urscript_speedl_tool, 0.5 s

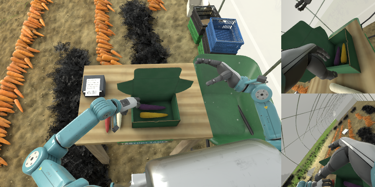R 268 544 421, -99 -4 -12, -13 7 99, 96, tips 15 -12 123, 21 106 124, 4 106 125. L -20 791 368, 7 98 18, -81 16 -56, 54, tips 15 -12 125, 21 -81 125, 4 -81 125. Base. Camera 929, 3 86 50, 100 -4 0

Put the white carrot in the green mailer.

speedl(in_tool([0.000, 0.000, 0.000, 0.00, 0.00, 0.00]), a=5) # right
rq_move(0) # right
set_thumb([0.000, 0.000, 0.000]) # right
set_index([0.000, 0.000, 0.000]) # right
set_middle([0.000, 0.000, 0.000]) # right
speedl(in_tool([-0.104, 0.107, 0.078, 0.28, 0.13, 0.96]), a=5) # left
rq_move(114) # left
set_thumb([0.000, 0.000, 0.000]) # left
set_index([0.000, 0.000, 0.000]) # left
set_middle([0.000, 0.000, 0.000]) # left
set_base([0.000, 0.000, 0.000])
